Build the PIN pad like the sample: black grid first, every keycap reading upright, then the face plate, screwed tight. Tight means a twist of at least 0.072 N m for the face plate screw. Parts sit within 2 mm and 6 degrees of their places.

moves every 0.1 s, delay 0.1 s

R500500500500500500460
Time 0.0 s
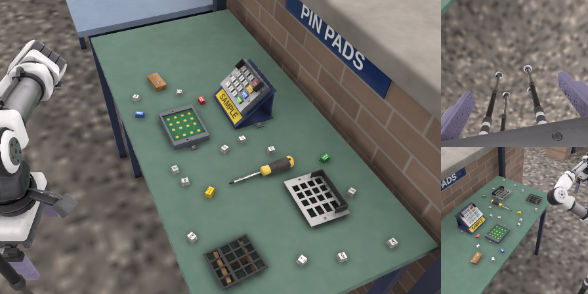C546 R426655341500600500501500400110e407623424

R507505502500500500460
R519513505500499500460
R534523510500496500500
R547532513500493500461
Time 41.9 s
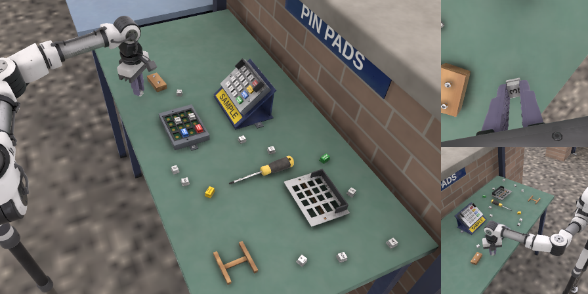C546 R435715514500600500455500411015e363658460

R556497465500527500500e531499506
R556498465500527500500e534498505
R557498465500526500500e538498504
R555500465500525500500e540500503
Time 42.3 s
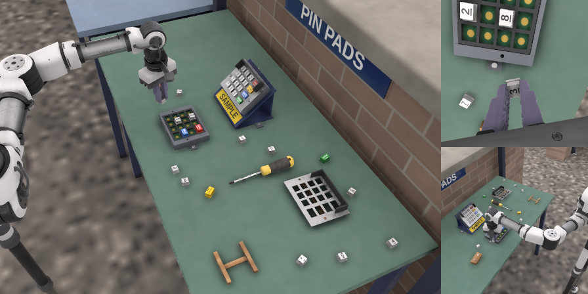C546 R457712501500600500427500432015e375657462

R553501466500522500500e539501501
R543504472500517500500e534503500
R530507481500509499500e524504500
R516508491500503499500
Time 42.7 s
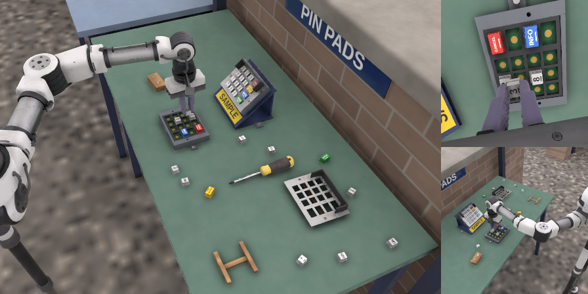C546 R478712488499600500410499457015e391658462

R506505497
R501502499500500500500
R500500500
hold
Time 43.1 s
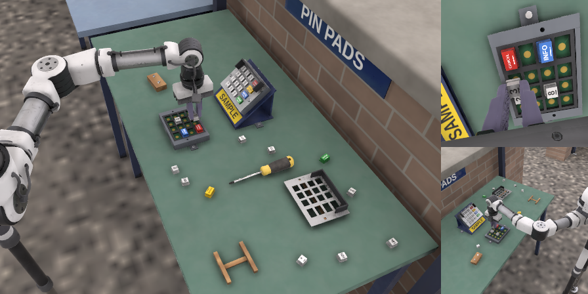C546 R482714485500600500408500460015e394659462

R499501501
R499506500
R498512500500501500500
R499514500
R499512500
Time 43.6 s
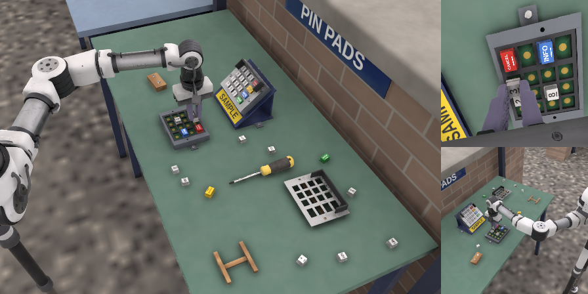C546 R481717485500600500408500460015e394660462

R500507500
hold
hold
hold
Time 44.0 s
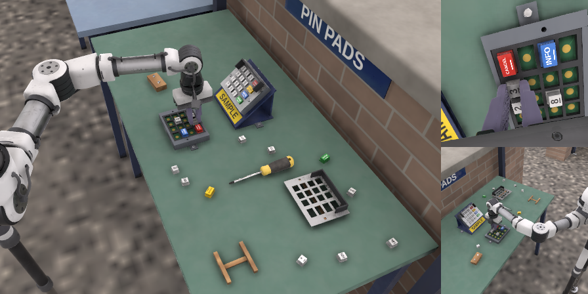C546 R481720485500600500408500461015e393662463

R500500500500500500511
hold
hold
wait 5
R501496500
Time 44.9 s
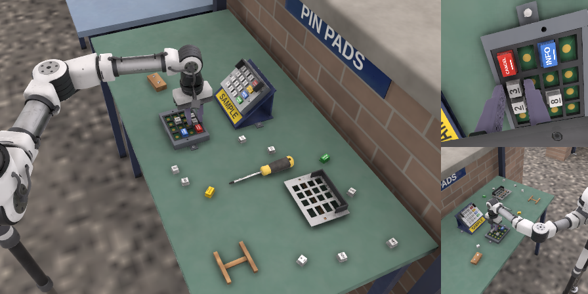C546 R481720485500600500408500461026e393662463

R501490500
R510486496500499500500
R524488490e523493497
R542493482500498500500e540494494
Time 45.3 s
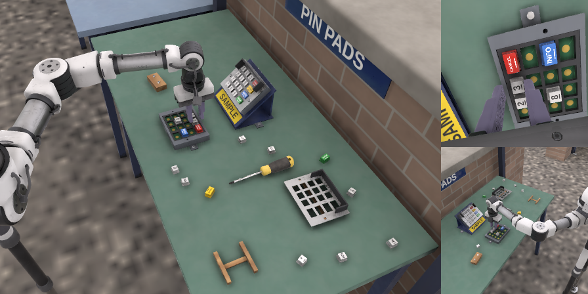C546 R484716484500600500408500460026e394661462

R556497477500498500500e551495489
R563500475500497500500
R564502475500497500500
R553506479
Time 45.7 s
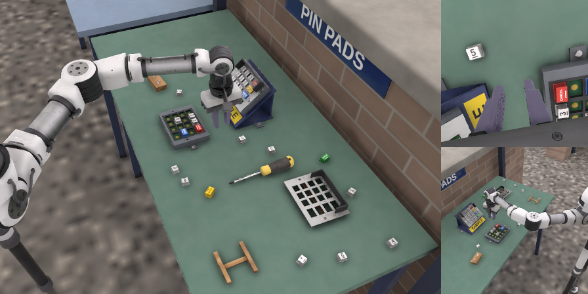C546 R505715475500600500410500457026e414659458

R536512485501498499500
R518512493501499499500
R507507498
hold
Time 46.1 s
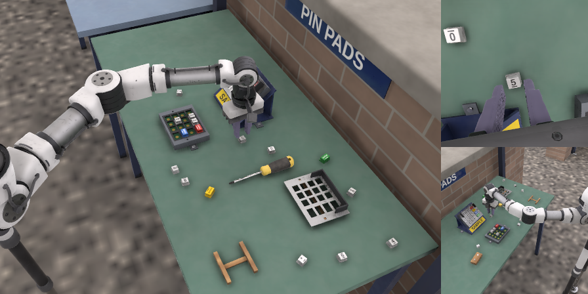C546 R518719470500600500411500455026e429662452

hold
hold
R500505500500499500500
R499509500500498500500
R499513500e499504501
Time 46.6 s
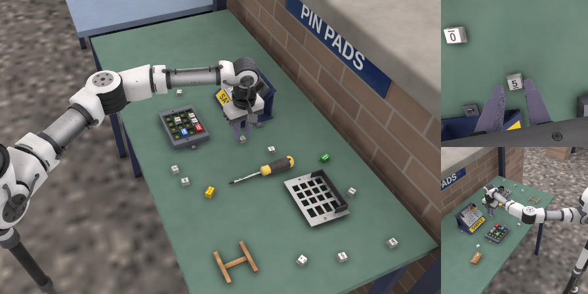C546 R518720470500600500411500455026e430662452

R500512501e500501500
R500507500e499501500
R500502500
hold
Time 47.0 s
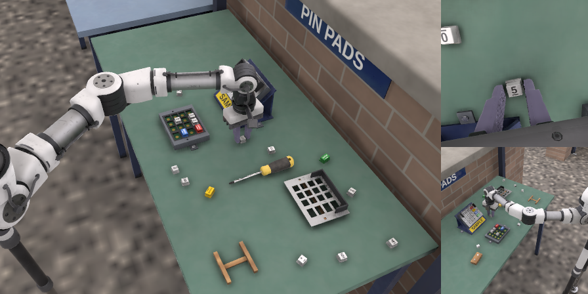C546 R518724470500600500411500454026e429664452

hold
hold
R500500500500500500486
hold
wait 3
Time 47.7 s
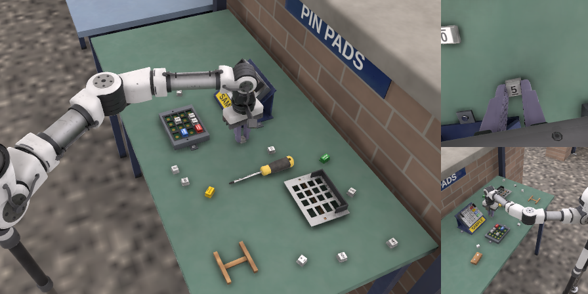C546 R518724470500600500411500454017e429664452

hold
R500496500500500500494
R500489500500499500500
R493480503499492500500
R483474507499480500500
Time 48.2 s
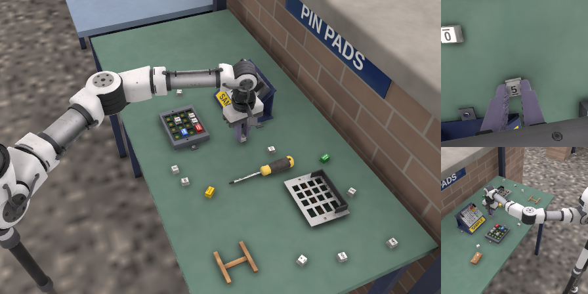C546 R518721470500600500412500453017e429663452

R471475512499468500500e471485512
R462482515499460500500e462485514
R457490517499456500500
R455496518499455501500
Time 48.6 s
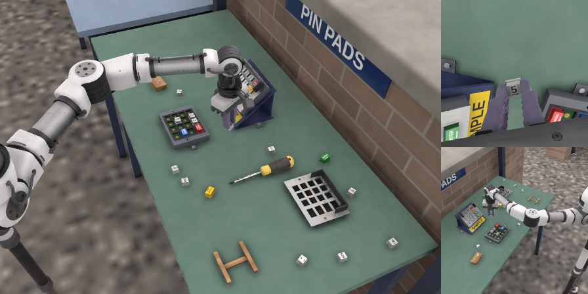C546 R506713475501600500441501419017e419658456

R455498518499455501500
R455499518499454500500e458496509
R455500518499455500500e457494506
R455501519499457500500e459494504
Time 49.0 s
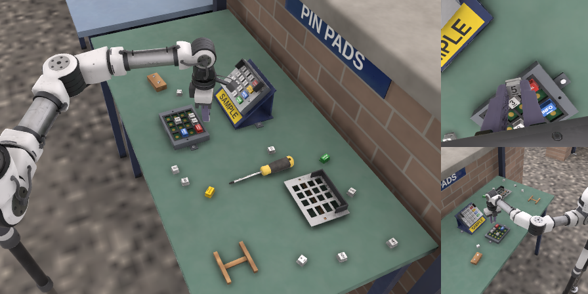C546 R488712482501600501500501400017e402656461

R460504517499466500500
R471507512499479500500
R483508506
R493505503500498501500
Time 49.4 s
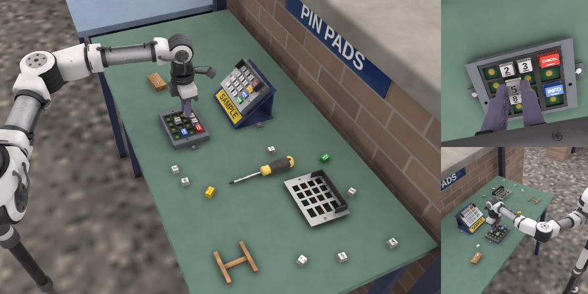C546 R474713488501600500540500408017e388656462

hold
hold
R499507500
R499513500
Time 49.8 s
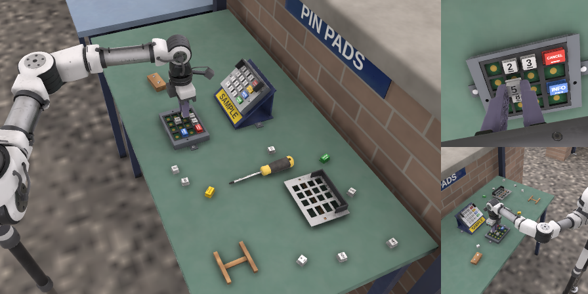C546 R473714489500600500540500408017e386656462

R499515500
R500511500
R500506500
hold
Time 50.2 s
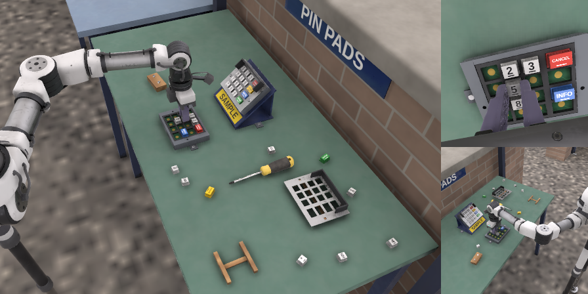C546 R473719489500600500540500408017e386659463

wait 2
R500500500500501500517
hold
R500500500500500500500
hold
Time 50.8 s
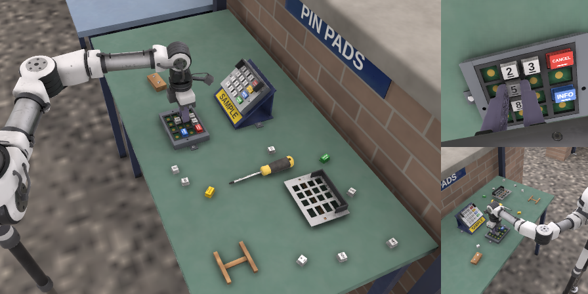C546 R473720489500600500539500408017e386659463

hold
hold
R500497499
R500490498
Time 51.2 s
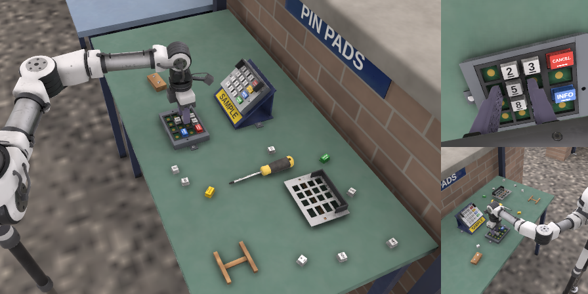C546 R473720489500600500540500408034e386659463

R504486489500502500500e501491499
R509488472500506500500e503490499
R515494453500513500500e505492499
R519498439500521500500e508496499
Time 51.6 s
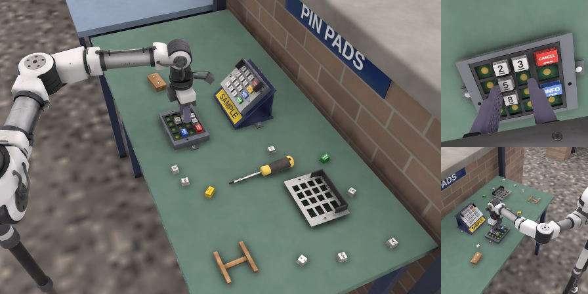C546 R474715484500600500537500407034e386656462

R522500432500527500500e516498499
R522501429500529500500e522499499
R522500429499529500500e527499498
R522500429499529500500e532501497
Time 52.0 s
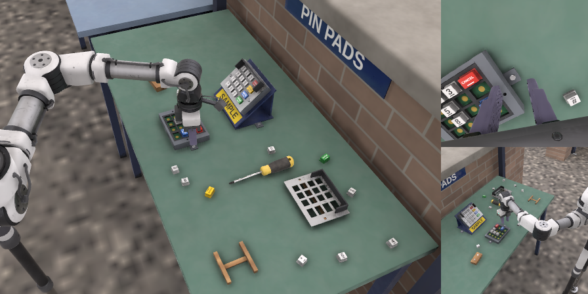C546 R483715458500600501504501400034e392655462

R522501431499528500500e537502495
R521503432500526500500e540502493
R518507443500519500500e535504493
R512512460500511500500e526505494
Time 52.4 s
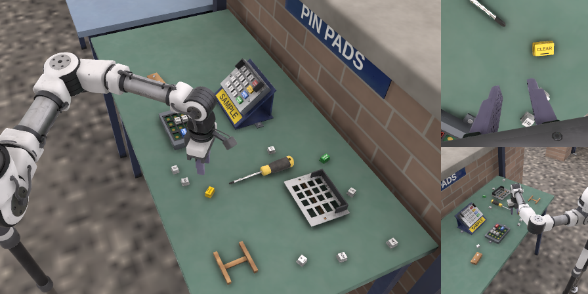C546 R491715431500600500466500406034e405655460

R507512480
R502507492
R501501498499500500500
hold
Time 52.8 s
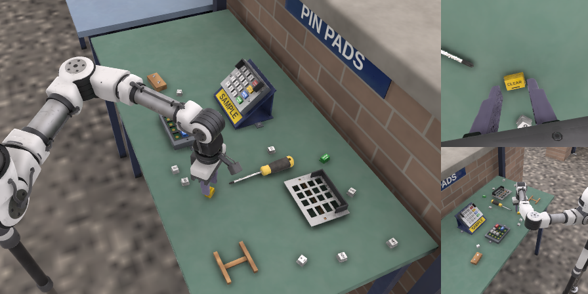C546 R495719420500600501457501410034e413657458

hold
R500504501
R500507501500499500500
R500510501
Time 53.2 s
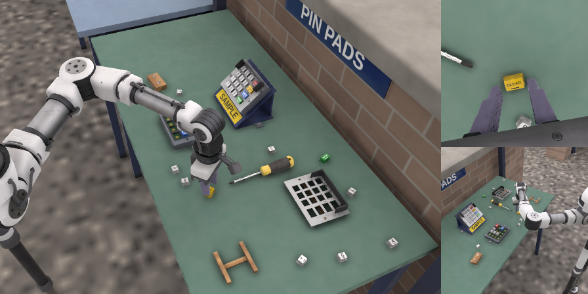C546 R495719420500600500457500410034e413657458

R500511500
R500508500
hold
hold
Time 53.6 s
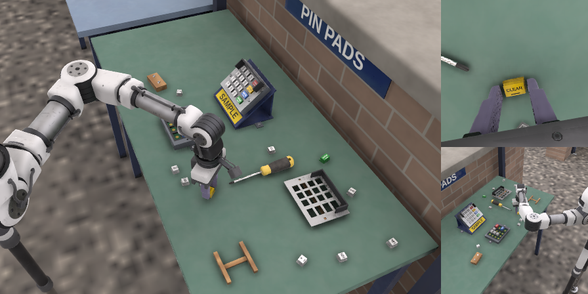C546 R495723420500600500458500409034e413660459

R500500500500500500486
hold
hold
hold
R500499500
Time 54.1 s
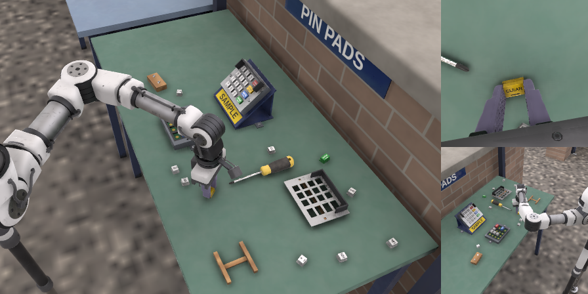C546 R495723420500600500458500409025e413660459

R500491501
R499483504500498500494
R495475520500490500500
R489473538500482500500e476483504
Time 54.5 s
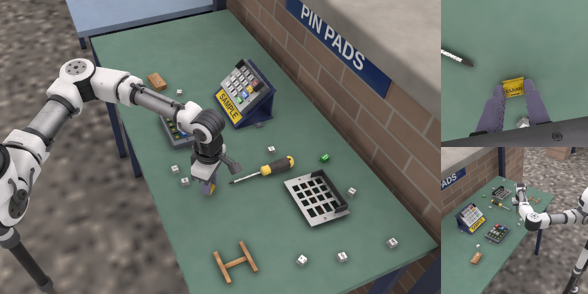C546 R495719421500600500459500409025e413658459

R484479555500474500500e466486506
R482489564500469500500e464493506
R481497570500466500500e467499505
R481499571500467500500e472498503
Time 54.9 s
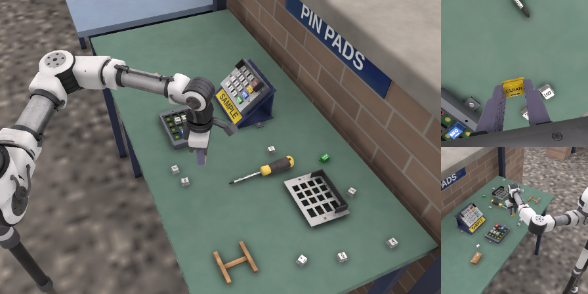C546 R488712443500600500495500400025e401654461

R481500569500469500500e476499502
R482501564501472500500e481500501
R486506549501481500500
R491509532501490500500
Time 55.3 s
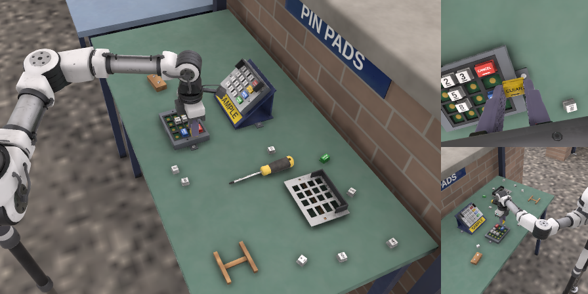C546 R481712469500600500536500407025e391654462

R496508514
R499503505
R500500500
hold
hold
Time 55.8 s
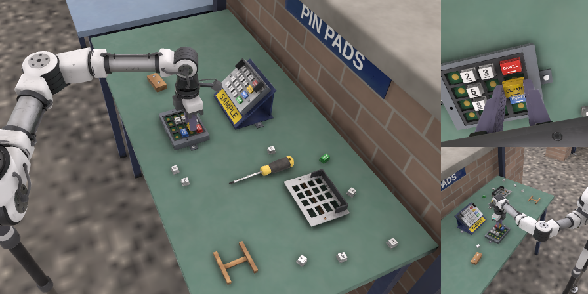C546 R479715475500600500541500409025e389656462

R500505500
R500511500
R500514500
R500512500
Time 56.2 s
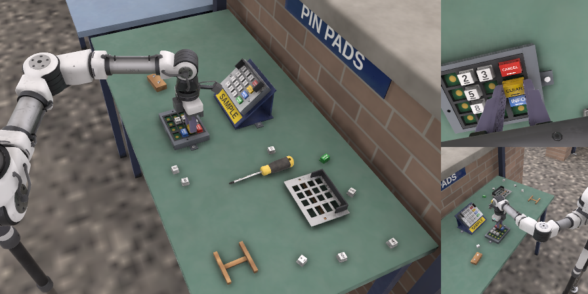C546 R479717475500600500541500409025e389657462

hold
R500502500
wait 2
R500500500500500500510
R500500500500500500506
hold
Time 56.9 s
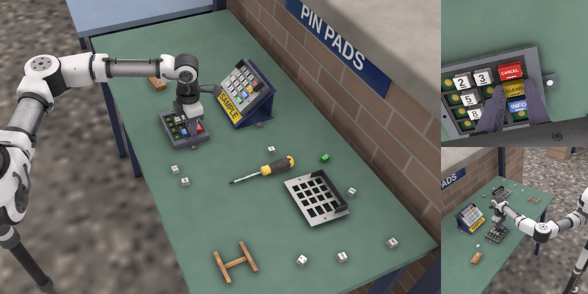C546 R479720475500600500540500409025e389658463

hold
R500497500
R500491500
R500488493e499490499
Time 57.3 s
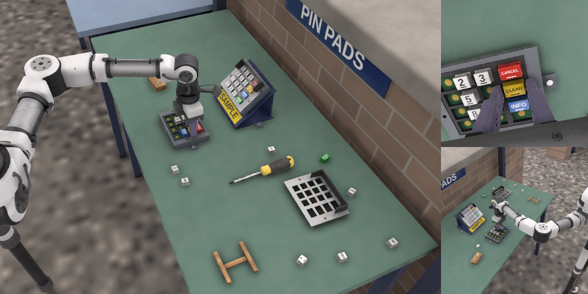C546 R479719475500600500540500409031e389658462

R499489480500501500500
R498493464500502500500
R497497449500503500500e496494499
R497499440499504501500e499493499
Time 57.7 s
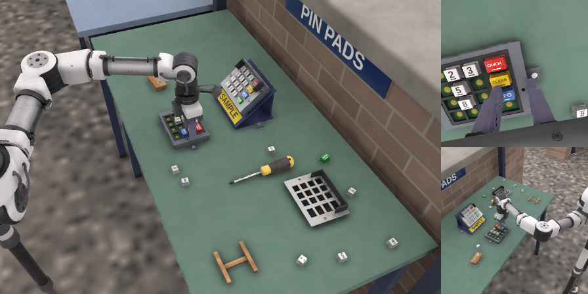C546 R479715468500600500539500408031e388655462

R497500435499504501500e504494499
R498502436499504500500e507499500
R497504439499504500500e512499499
R498507451
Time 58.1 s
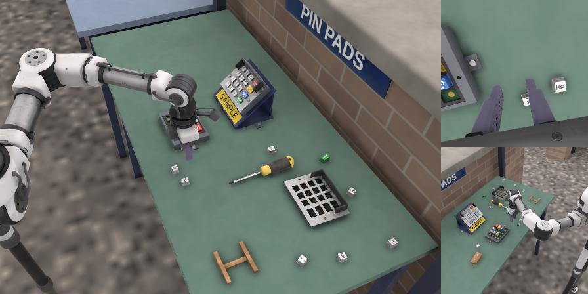C546 R478715444500600501534501406031e389653462

R498511467
R499511483
hold
R500501498500501500500
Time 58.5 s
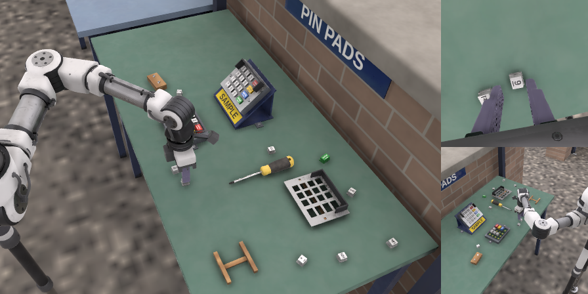C546 R477718429500600500532500405031e393654462

hold
hold
R501504501500501500493
R501508501
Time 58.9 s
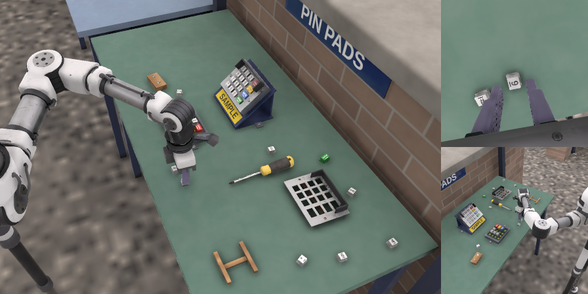C546 R477719428500600500532500405031e393654462

R501511500
R500511500
R500508500
hold
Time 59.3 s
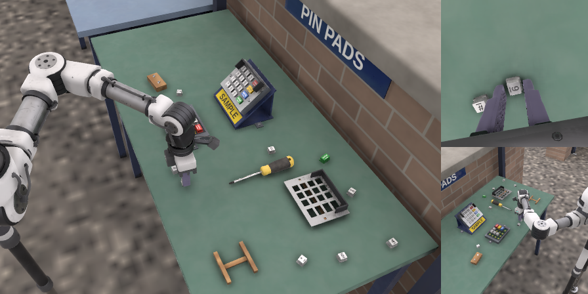C546 R477722429500600500531500405024e393656462

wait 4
R500500500500500500486
hold
hold
hold
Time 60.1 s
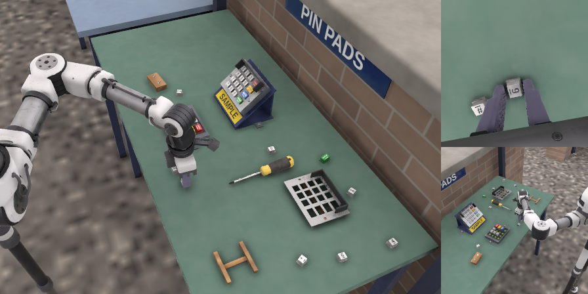C546 R477723429500600500531500405019e393657462

hold
hold
R500495500500500500495
R500488501500499500504
R499479509500491500500e496486498
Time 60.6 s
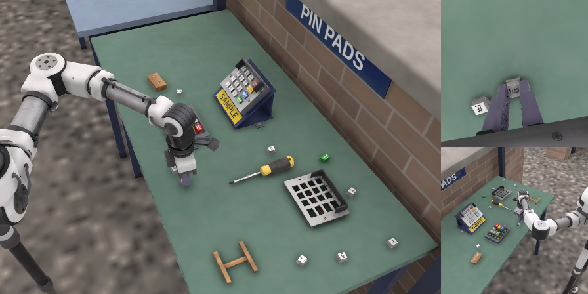C546 R477722429500600500531500405015e393657462

R497474523500476500500e488482498
R495476536500463500500e482483498
R494484544499455500500e482489498
R494492548499452500500e484492498
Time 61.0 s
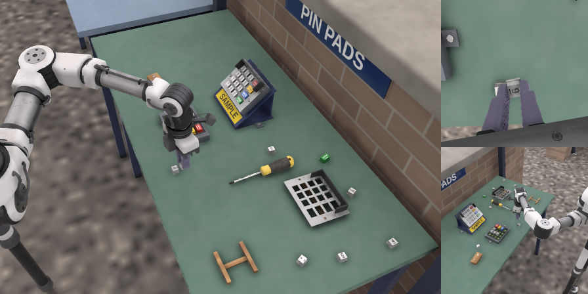C546 R476713439500600500562500422015e389651462

R494497550500451500500e485495499
R493499550500451500500e489496499
R493499549500452500500e492496499
R494499550500452500500e495497499
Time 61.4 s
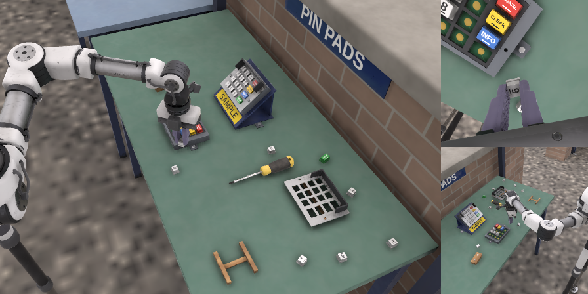C546 R473712458500600500598500478015e383649461

R494500551500453500500e497497499
R494503546500461500500
R495508535500476500500
R497508521501490500500
